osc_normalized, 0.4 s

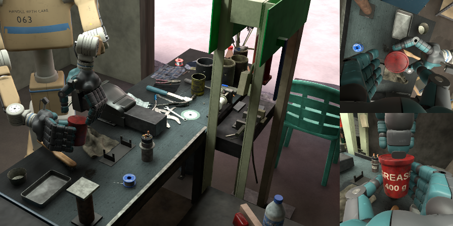R 721 138 165, 50 85 -15, 86 -47 21, 69, tips 0 -49 180, 43 46 183, 14 46 183, -14 46 183, -43 46 183. L 714 169 267, 13 -21 -97, -49 -87 12, 95, tips 0 62 181, 43 -59 184, 14 -59 184, -14 -59 184, -43 -59 184. Camera 2074 192 1094, -82 21 -53, 23 97 2

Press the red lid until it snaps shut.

[0.000, 0.000, 0.000, 0.000, 0.000, 0.000, 0.31, 0.000, 0.000, 0.000, 0.000, 0.000, 0.000, 0.000, 0.000, 0.000, 0.000, 0.000, 0.000, 0.000, 0.000, 0.000, 0.010, -0.025, -0.106, 0.000, 0.000, 0.000, -0.22, 0.000, 0.000, 0.000, 0.000, 0.000, 0.000, 0.000, 0.000, 0.000, 0.000, 0.000, 0.000, 0.000, 0.000, 0.000]
